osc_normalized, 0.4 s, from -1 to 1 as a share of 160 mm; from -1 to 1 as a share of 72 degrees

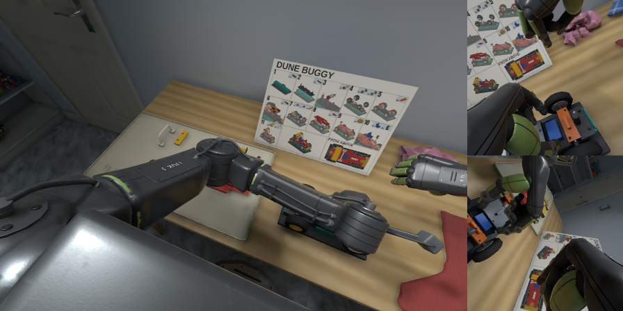R 475 -269 160, 43 17 -89, -7 99 16, 0, tips 21 44 80, 17 48 124, 6 43 75, -10 40 66, -22 39 60. L 360 -199 90, -2 -25 -97, -100 2 1, 26, tips 15 -18 124, 15 -76 125, 6 -44 74, -10 -40 65, -21 -39 58. Base. Head 22 55. Camera 90 24 623, 53 22 -82, 38 -93 0

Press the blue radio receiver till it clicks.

[0.000, 0.000, 0.000, 0.000, 0.000, 0.000, 1.00, 0.000, 0.000, 0.000, 0.000, 0.000, 0.000, 0.000, 0.000, 0.000, 0.000, 0.000, 0.000, 0.000, 0.000, 0.000, 0.084, 0.377, 0.151, 0.039, 0.004, -0.001, -0.19, -0.005, 0.099, 0.000, 0.000, -0.094, 0.000, 0.000, 0.000, 0.000, 0.000, 0.000, 0.000, -0.003, -0.002, 0.011, 0.000, 0.000, 0.000, 0.000, 0.000]
